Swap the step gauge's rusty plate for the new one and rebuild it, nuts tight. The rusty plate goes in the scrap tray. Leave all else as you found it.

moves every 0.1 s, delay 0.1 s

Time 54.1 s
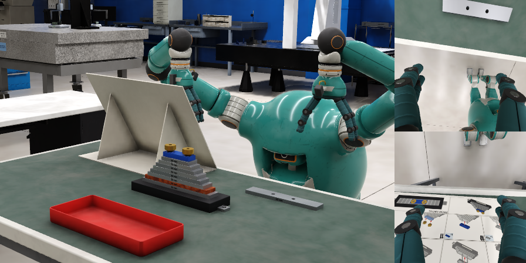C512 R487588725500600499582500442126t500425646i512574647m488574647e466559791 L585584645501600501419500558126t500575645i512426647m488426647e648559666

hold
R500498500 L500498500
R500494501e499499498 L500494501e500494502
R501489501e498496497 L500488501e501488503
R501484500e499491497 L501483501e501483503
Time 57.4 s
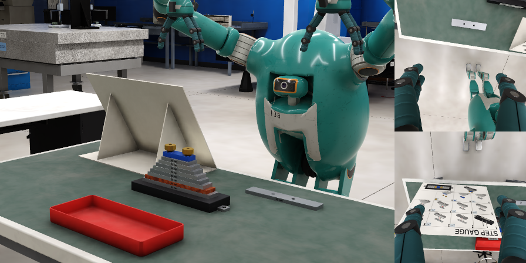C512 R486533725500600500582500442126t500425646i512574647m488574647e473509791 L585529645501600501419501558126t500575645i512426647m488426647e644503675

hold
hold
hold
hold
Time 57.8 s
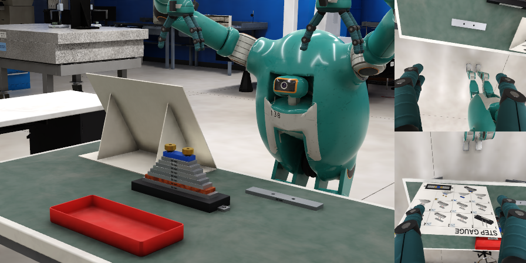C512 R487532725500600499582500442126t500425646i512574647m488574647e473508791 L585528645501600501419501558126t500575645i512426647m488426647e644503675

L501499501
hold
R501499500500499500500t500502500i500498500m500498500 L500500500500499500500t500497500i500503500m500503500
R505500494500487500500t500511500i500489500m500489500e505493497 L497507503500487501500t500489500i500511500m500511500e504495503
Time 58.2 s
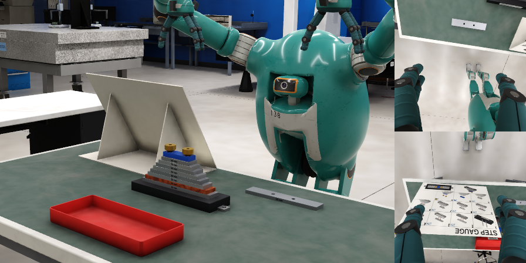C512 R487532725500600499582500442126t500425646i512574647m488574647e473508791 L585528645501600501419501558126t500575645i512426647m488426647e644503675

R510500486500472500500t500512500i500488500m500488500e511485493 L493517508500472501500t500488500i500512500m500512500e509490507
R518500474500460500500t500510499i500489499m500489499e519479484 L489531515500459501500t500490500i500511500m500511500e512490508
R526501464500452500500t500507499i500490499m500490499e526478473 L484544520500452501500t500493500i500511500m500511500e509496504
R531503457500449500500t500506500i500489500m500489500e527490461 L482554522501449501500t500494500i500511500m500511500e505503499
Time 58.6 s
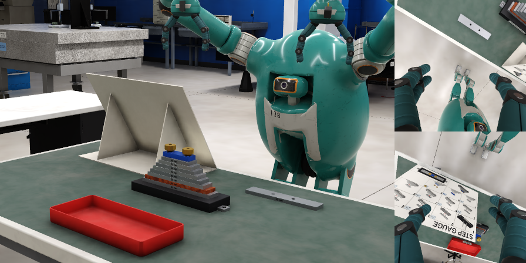C512 R492532717500600500599500485104t500438646i512560647m488560647e478502787 L581538650500600500401500515105t500562646i512440647m488440647e647500677

R533502453500448500500t500506500i500488500m500488500e529500454 L480556524501448501500t500494500i500511500m500511500
R532502454500448500500t500506500i500488500m500488500e533501456 L479554524500448501500t500494500i500511500m500511500
R530503457499448500500t500508500i500488500m500488500e535502458 L481553524500448500500t500493500i500511500m500511500
R524500466499453500500t500508500i500488500m500488500e531503469 L485540519500453501500t500492500i500511500m500511500
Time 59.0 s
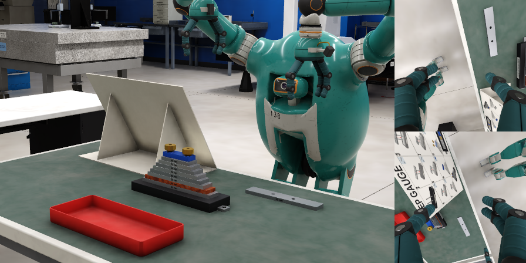C512 R506534697500600501581499559083t500446645i512545646m488545646e491500768 L573563661500600500419500441084t500554646i512454647m488454647e647501676

R517501477499460500500t500509500i500488500m500488500 L490529513501459501500t500491500i500512500m500512500e491505496
R509500488499475500500t500509500i500489500m500489500 L494515507501474501500t500491500i500512500m500512500
R503501496499490500500t500509500i500495500m500495500 L497505503500490501500t500491500i500505500m500505500
Rt500509500i500496500m500496500 Lt500491500i500505500m500505500
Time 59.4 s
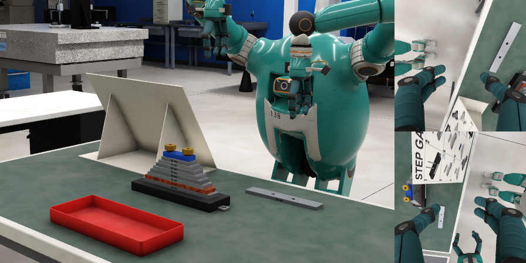C512 R512534688500600500543500590059t500456646i512532647m488532647e501502757 L569574666500600500457500410060t500544646i512467647m488467647e643503675

R499499501500500500500t500512500 L500499500500500500500t500489500
R500499500t500506499i500494499m500494499 Lt500498499i500504499m500504499
Rt500501500i500499500m500499500 Lt500486497i500513497m500513497
R500500500t500504500i500497500m500497500 Lt500497500i500501500m500501500
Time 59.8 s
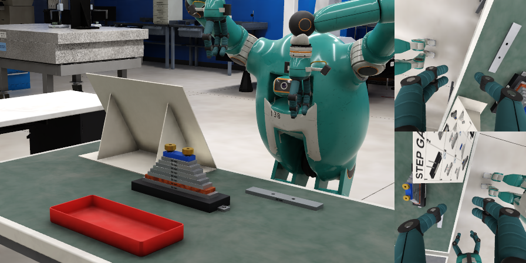C512 R512534688500600500543500590044t500467645i512528646m488528646e501502757 L569574666500600500457500410047t500535646i512471646m488471646e643503675

Rt500501500i500501500m500501500 Lt500486497i500508498m500508498 B502502499
Rt500506499i500496499m500496499 Lt500501501i500495501m500495501 B507506496
Rt500502500i500502500m500502500 Li500495501m500495501 B513511492
B518516489
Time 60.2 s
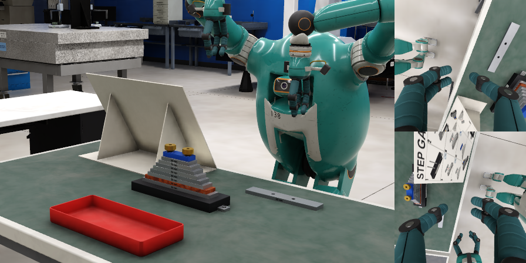C512 R512534687500600500544500590039t500470645i512526646m488526646e501502756 L568573664500600500456499410033t500526645i512475646m488475646e642503673

B524521486
L501500499 B528524484
Lt500501500 B532528481
B536531479
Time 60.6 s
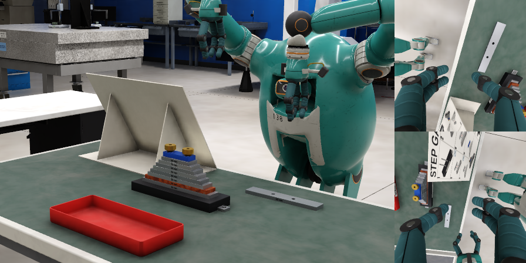C512 R508534676500600500547500588042t500470645i512529646m488529646e501502747 L564574651500600500453500412041t500529646i512471647m488471647e639503659

B539533477
B541534476
B542535476
B542535476
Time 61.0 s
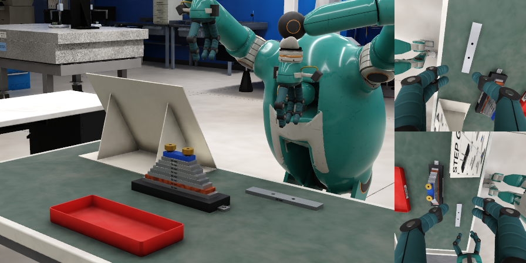C512 R502534660500600500554500584042t500470645i512529646m488529646e500502732 L556574631500600500446500416042t500530646i512471647m488471647e631503634

B541535476
B540534476
B538533477
B535530479
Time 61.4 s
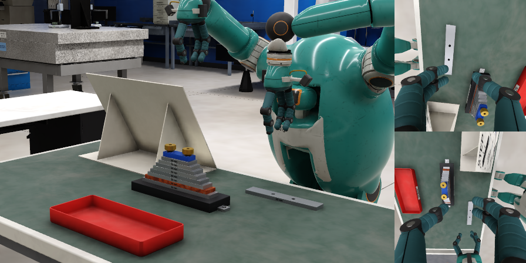C512 R494534644500600500560500580042t500470645i512529646m488529646e497502715 L546574611500600500440500420042t500530646i512471647m488471647e621503609

B532527482
B528523484
B523519487
B517515490
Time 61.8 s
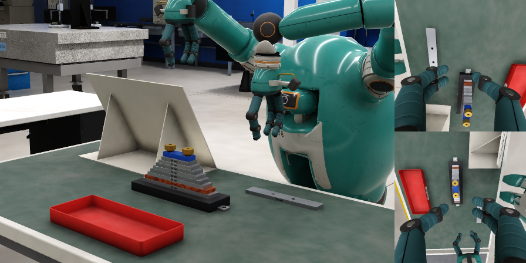C512 R488534632500600500564500577042t500470645i512529646m488529646e494502703 L538574596500600500436500423042t500530646i512471647m488471647e612503589

B512511493
B506506496
hold
hold
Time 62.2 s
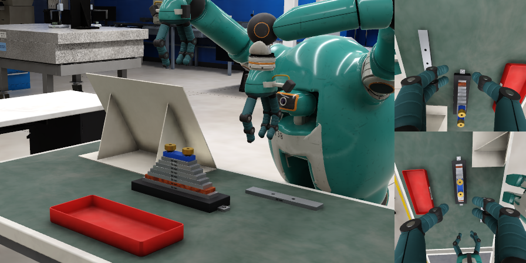C512 R486534628500600500565500576042t500470645i512529646m488529646e493502698 L535574591500600500435500424042t500530646i512471647m488471647e608503581

hold
hold
hold
hold
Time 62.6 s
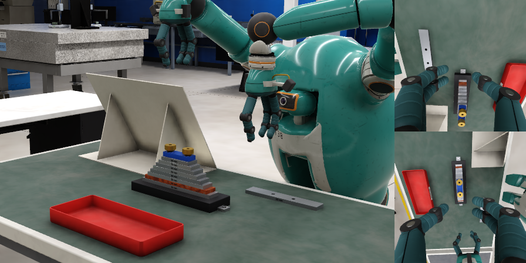C512 R486534628500600500565500576042t500470645i512529646m488529646e493502698 L535574592500600500435500424042t500530646i512471647m488471647e608503581

hold
hold
R500508500
R500518500
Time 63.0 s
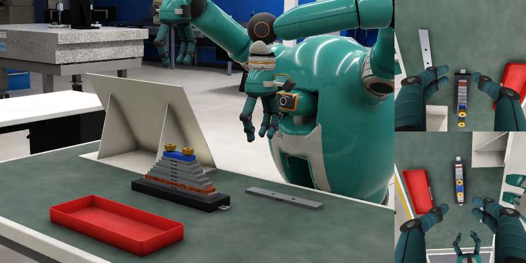C512 R486534628500600500565500576042t500470645i512529646m488529646e493502698 L535574592500600500435500424042t500530646i512471647m488471647e608503581

R499531500
R500541500
R500549501
R500551501
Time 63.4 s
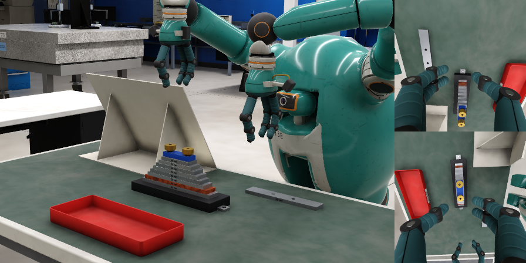C512 R486549628500600500565500576042t500470645i512529646m488529646e488507700 L535574592500600500435500424042t500530646i512471647m488471647e608503581

R500550500
R500545500
R500534500
R500523500
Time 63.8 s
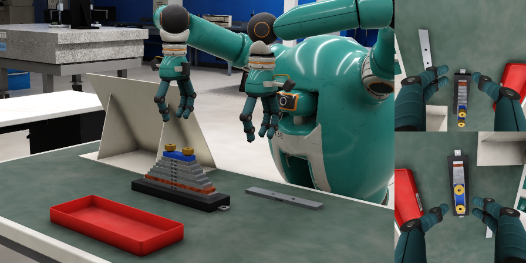C512 R485570628500600500565500576042t500470645i512529646m488529646e482516702 L535574592500600500435500424042t500530646i512471647m488471647e608503581

R500511501
hold
R500500500
hold
R500501500500503500500t500503500i500496500m500496500
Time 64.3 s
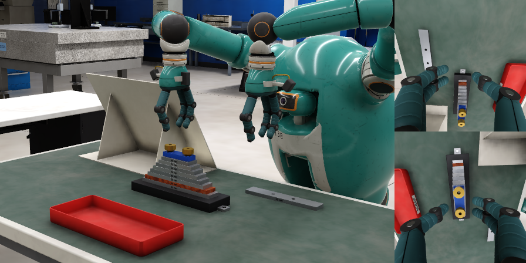C512 R485574628500600500565500576042t500470645i512529646m488529646e481519703 L535574592499600500435500424042t500530646i512471647m488471647e608503581

R499504501500520500500t500509498i500494499m500494499
R497508502500538500500t500503500i500498500m500498500
R496510502500548500500t500509498i500493499m500493499e500496503
R496510502500551500500t500498501i500500501m500500501e501494503
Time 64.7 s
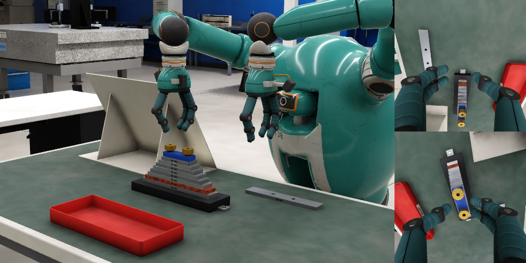C512 R485576629500600500585500553032t500476644i512525646m488525646e480519703 L535574592500600500435500424042t500530646i512471647m488471647e608503581

R496510502500552500500t500497501
R496511502500552500500
R497514502500552500500
R498514501500551500500i500501500m500501500
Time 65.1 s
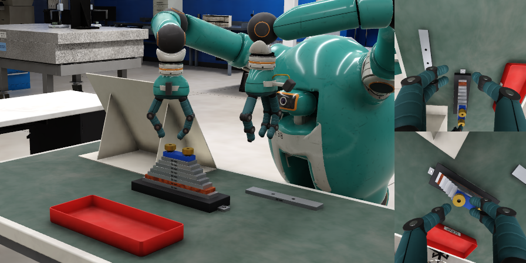C512 R483581630500600500598500479033t500474645i512525647m488525647e481517704 L535574592500600500435500424042t500530646i512471647m488471647e608503581

R499515501500546500500
R499514501500537500500
R499509500500522500500
R500503500
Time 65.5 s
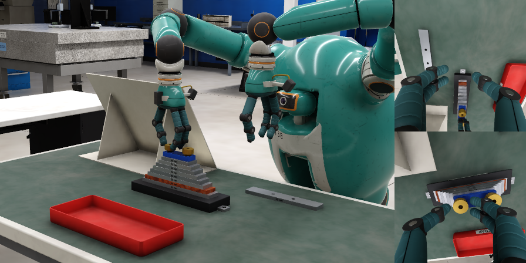C512 R482587630500600500563500422035t500474645i512525647m488525647e481518704 L535574592500600500435500424042t500530646i512471647m488471647e608503581

hold
hold
R500500500500499500500t500504500i500495500m500495500
R500500501t500511500i500489500m500489500
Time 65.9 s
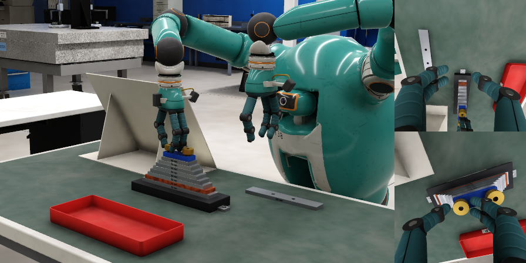C512 R482588630500600500557500418034t500474645i512525647m488525647e481518704 L535574592500600500435500424042t500530646i512471647m488471647e608503581

R500500501500499500500t500510497i500492498m500492498
Rt500502500i500497500m500497500
R499500500500499500500t500504499i500496499m500495499
Rt500519493i500485495m500484495
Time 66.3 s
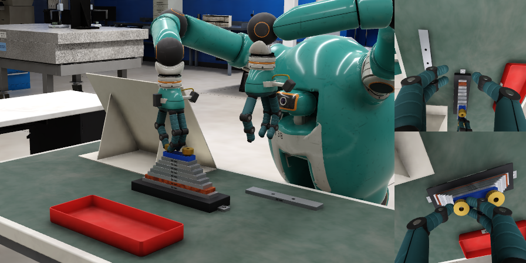C512 R483588630500600500558499419021t500481645i512518646m488520647e480518704 L535574592500600500435500424042t500530646i512471647m488471647e608503581

Rt500532482i500474488m500473487
R500499500500498500500t500536477i500470485m500469484
R500499500500495500500t500533479i500472486m500471486
R500499500500489500500t500532481
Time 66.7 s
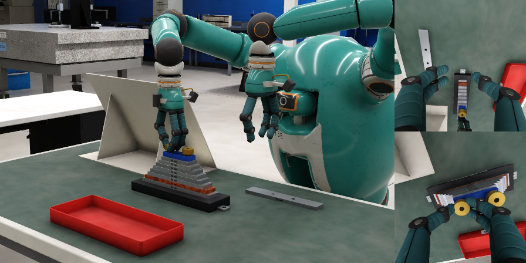C512 R482588630500600500560499420015t500484644i512516646m488517646e480518704 L535574592500600500435500424042t500530646i512471647m488471647e608503581

R500499499500471500500m500472487
R500499499500452500500i500473487
R500499499500443500500
R500499499499441500500
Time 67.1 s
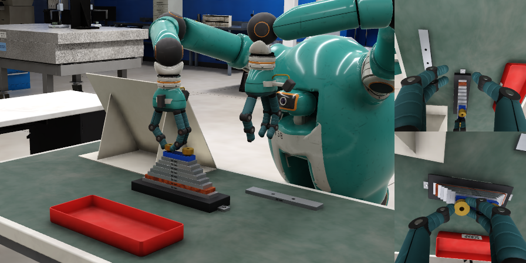C512 R482588630501600500592499461015t500484644i512516646m488517646e480520704 L535574592500600500435500424042t500530646i512471647m488471647e608503581

R501499499499442500500e498505500
R501499500500442501500
R501499500500441501500t500531482
R501499500500441500500
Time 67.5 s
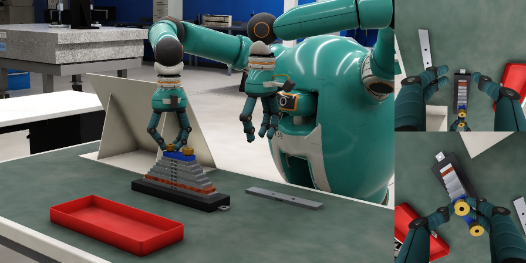C512 R482588630500600500589500546015t500484644i512516646m488517646e478523704 L535574591500600500435500424042t500530646i512471647m488471647e608503581

R501499500500441500500
R501499501500442500500
R501499501499442500500
R501499501499442500500e499502501
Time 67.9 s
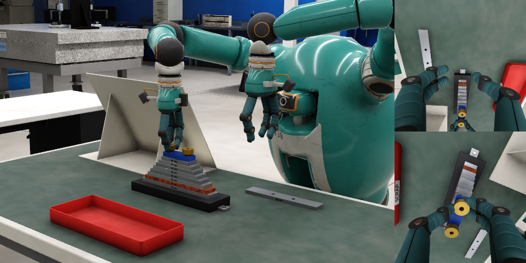C512 R482588629500600500521500598015t500484644i512516646m488517646e478527704 L535574591500600500435500424042t500530646i512471647m488471647e608503581

R501499501500442500500i500474488m500473488
R501499501500441500500
R500499502500441500500
R500499502499442500500
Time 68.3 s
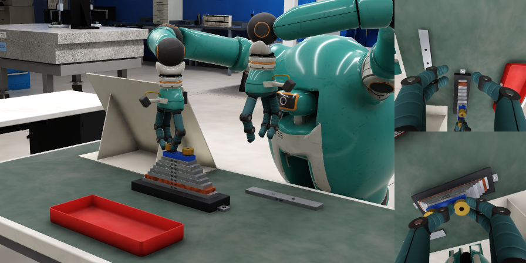C512 R483588629500600500437500578015t500484644i512516646m488517646e477529704 L535574591500600500435500424042t500530646i512471647m488471647e608503581

R500499502499442500500
R500499502500442500500t500530483i500475488m500474488
R499499501500442500500
R499499501500441499500
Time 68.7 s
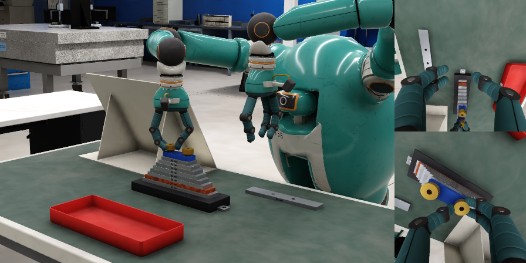C512 R483588630500600500400500502015t500484644i512516646m488517646e476531704 L535574592500600500435500424042t500530646i512471647m488471647e608503581

R499499501500441500500e499501501
R499499501500442500500
R499499501500442500500
R499499500500446499500
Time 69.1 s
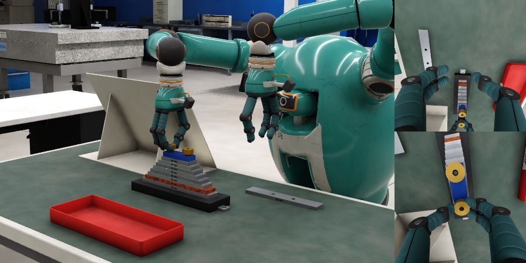C512 R483588630500600500435500424015t500484644i512516646m488517646e476533705 L535574592500600500435500424042t500530646i512471647m488471647e608503581

R499499500500466499500
R500499500500488500500
R500499500500498500500
hold
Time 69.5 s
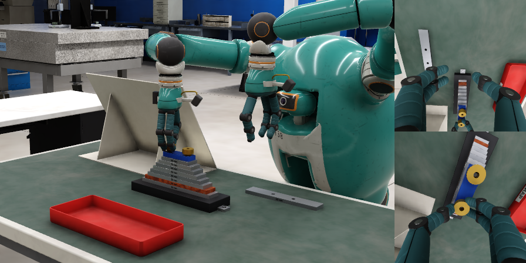C512 R483588630500600500471500404015t500484644i512516646m488517646e476534705 L535574592500600500435500424042t500530646i512471647m488471647e608503581

Rt500523489i500481492m500480492
Rt500508497i500493498m500493498
R500499500500502500500t500499500i500501500m500501500
R500500500500505500500t500498500i500502500m500502500
R501500500500511500500t500498500i500503500m500503500
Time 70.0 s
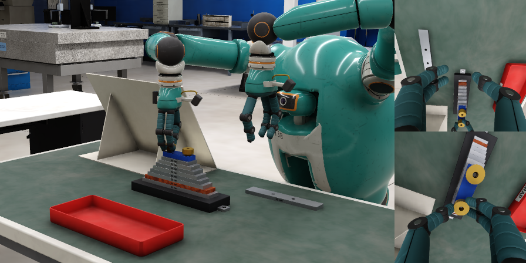C512 R483588630500600499469499405019t500481645i512517646m488519647e476534705 L535574592500600500435500424042t500530646i512471647m488471647e608503581

R501500500501529500500t500497500i500504500m500503500
R501500499501548500500t500494500i500506500m500505500
R500500499500557500500t500495500i500506500e501494500
R500500500500559500500i500504500
